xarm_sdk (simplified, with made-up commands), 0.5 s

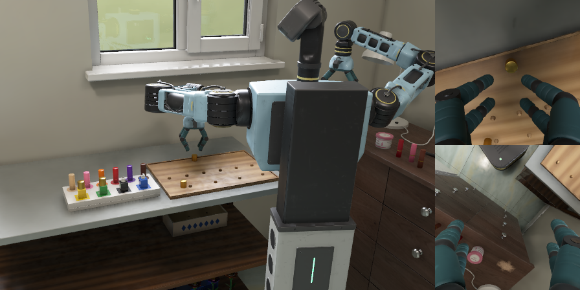R 423 -241 1121, 0 0 -100, 57 82 0, 112, tips 19 -66 131, 19 66 131, -19 66 131, -19 -66 131. L 543 284 862, -2 0 -100, 3 -100 0, 36, tips 19 26 131, 19 -26 131, -19 -26 131, -19 26 131. Base. Camera -1201 407 1552, 92 -12 -36, -11 -99 3
right.set_servo_cartesian([422.8, -240.6, 1120.9, -179.8, -0.1, 144.9])
right.set_gripper_position(850)
right.move_thumb(18.6, -65.9, 131.1)
right.move_index(18.6, 65.7, 131.2)
right.move_middle(-18.6, 65.7, 131.2)
right.move_ring(-18.6, -65.7, 131.2)
left.set_servo_cartesian([543.2, 284.2, 861.9, -179.9, 1.1, 1.7])
left.set_gripper_position(272)
left.move_thumb(18.7, 25.8, 131.0)
left.move_index(18.6, -26.1, 130.8)
left.move_middle(-18.6, -25.6, 131.1)
left.move_ring(-18.6, 25.8, 131.0)
base.move(0.0, 0.0, 0.0)

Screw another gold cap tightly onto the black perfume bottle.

right.set_servo_cartesian([422.4, -240.5, 1121.0, -179.8, -0.1, 144.9])
left.set_servo_cartesian([548.5, 277.0, 835.5, -180.0, 0.5, 4.9])
left.set_gripper_position(269)
left.move_thumb(18.6, 25.3, 131.2)
left.move_index(18.6, -26.2, 130.7)
left.move_middle(-18.6, -26.0, 131.1)
left.move_ring(-18.6, 26.1, 131.1)
base.move(-0.1, 0.1, 0.0)
